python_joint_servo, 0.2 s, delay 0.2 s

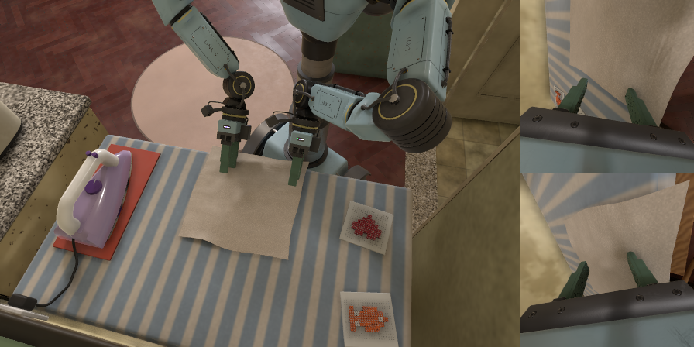R joints 97 -2 -136 102 21 -49 31, 460 74 41, 63 37 -68, -59 -34 -73, 64. L joints 88 33 -134 132 25 -97 55, 370 227 40, 64 34 -69, -61 -33 -72, 63. Torso joints 302. Camera 712 481 775, -34 -38 -86, -69 72 -5
right.servo_j([1.696, -0.034, -2.374, 1.778, 0.373, -0.856, 0.539])
right.gripper.move(0.064)
left.servo_j([1.529, 0.583, -2.340, 2.312, 0.436, -1.685, 0.956])
left.gripper.move(0.063)
torso.move(0.302)

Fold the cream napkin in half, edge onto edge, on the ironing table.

right.servo_j([1.690, 0.078, -2.297, 1.879, 0.384, -0.918, 0.433])
right.gripper.move(0.065)
left.servo_j([1.528, 0.598, -2.284, 2.370, 0.480, -1.762, 0.940])
left.gripper.move(0.065)
torso.move(0.301)
